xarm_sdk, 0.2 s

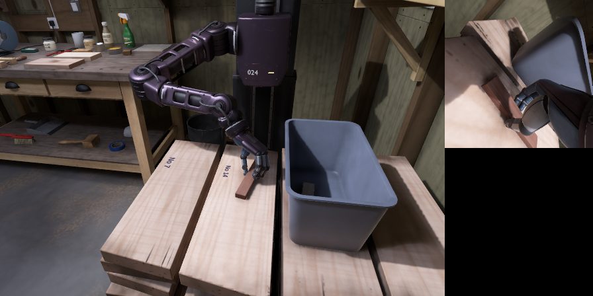R 454 9 813, 32 -4 -95, 18 98 2, 22, tips 14 18 105, 20 53 106, 4 53 105, -10 50 102, -24 49 92. Camera 1044 52 1262, -83 -18 -53, -19 98 -3
arm.set_servo_cartesian([453.9, 8.7, 812.6, 178.6, 18.8, 169.2])
arm.set_gripper_position(235)
arm.move_thumb(13.6, 18.2, 104.7)
arm.move_index(20.4, 52.8, 105.7)
arm.move_middle(4.1, 53.4, 104.6)
arm.move_ring(-10.2, 49.8, 102.3)
arm.move_little(-23.6, 49.1, 91.5)

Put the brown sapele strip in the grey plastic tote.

arm.set_servo_cartesian([453.4, 8.7, 814.3, 178.8, 18.7, 169.3])
arm.set_gripper_position(81)
arm.move_thumb(15.4, 49.6, 93.4)
arm.move_index(17.2, 34.0, 97.8)
arm.move_middle(4.1, 47.0, 102.3)
arm.move_ring(-9.8, 44.2, 100.1)
arm.move_little(-23.6, 49.0, 91.6)
